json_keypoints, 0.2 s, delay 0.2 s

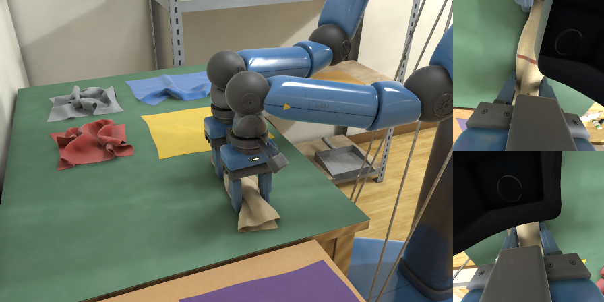R 526 -54 818, -4 0 -100, 100 -2 -4, 45. L 534 68 817, -4 0 -100, -100 3 4, 48. Base. Camera 808 668 1312, -30 -81 -50, -93 36 -2
{"right": {"points": [530.0, -54.2, 937.5, 493.0, -52.9, 818.8, 558.0, -54.5, 816.4]}, "left": {"points": [538.4, 68.0, 936.9, 500.3, 68.9, 818.2, 567.9, 67.0, 815.8]}, "base": [0.0, 0.0, 0.000]}

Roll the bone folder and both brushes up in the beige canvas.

{"right": {"points": [531.2, -54.4, 937.4, 498.4, -53.3, 818.5, 555.3, -54.6, 816.4]}, "left": {"points": [540.4, 68.6, 936.3, 504.6, 69.5, 817.6, 567.0, 67.6, 815.2]}, "base": [0.2, 0.0, 0.000]}
